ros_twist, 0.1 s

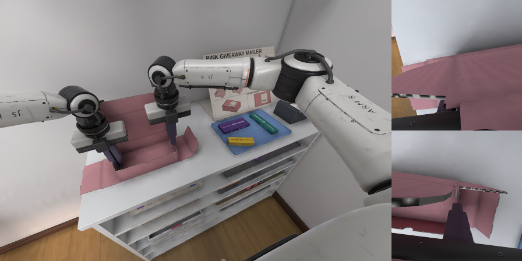R 531 -93 56, 7 0 -100, 3 -100 0, 0. L 533 106 15, 6 0 -100, 1 -100 0, 4. Base. Head -22 42. Camera 145 -31 447, 69 -28 -67, -37 -93 0

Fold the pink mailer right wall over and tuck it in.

right_twist: {linear: {x: 0.000, y: 0.000, z: 0.000}, angular: {x: 0.00, y: 0.00, z: 0.00}}
right_gripper: {position: 0.000}
left_twist: {linear: {x: 0.000, y: 0.000, z: 0.000}, angular: {x: 0.00, y: 0.00, z: 0.00}}
left_gripper: {position: 0.013}
cmd_vel: {linear: {x: 0.000, y: 0.000}, angular: {z: 0.00}}
head: {pan: 0.00, tilt: 0.00}
